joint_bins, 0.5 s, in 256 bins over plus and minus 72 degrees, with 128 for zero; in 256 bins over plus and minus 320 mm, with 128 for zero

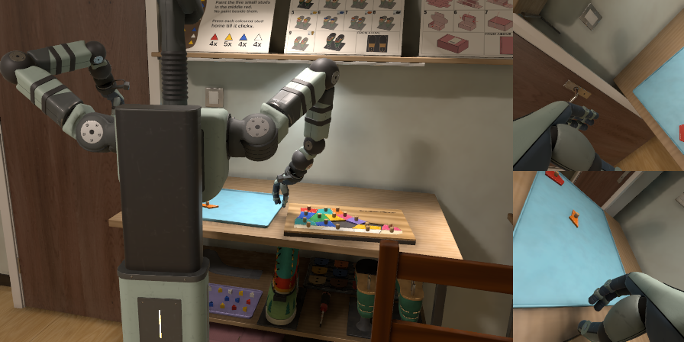R joints 138 35 -19 127 -26 11 -74, 405 -277 842, 1 1 -100, 84 55 1, 23, tips 13 22 105, 20 57 106, 6 57 106, -9 34 55. L joints 167 58 45 120 72 -12 -34, 440 299 1116, 0 0 -100, -100 0 0, 81, tips 13 10 103, 18 -89 104, 3 -89 105, -11 -90 102. Torso joints 704. Base. Camera -1097 -281 1364, 96 6 -26, 6 -100 2

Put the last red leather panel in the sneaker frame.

112 91 171 117 144 136 161 73 128 128 128 128 128 128 128 128 128 128 128 128 128 128 128 128 128 128 128 255 128 128 128 128 128 128 128 128 128 128 128 128 128 128 128 128
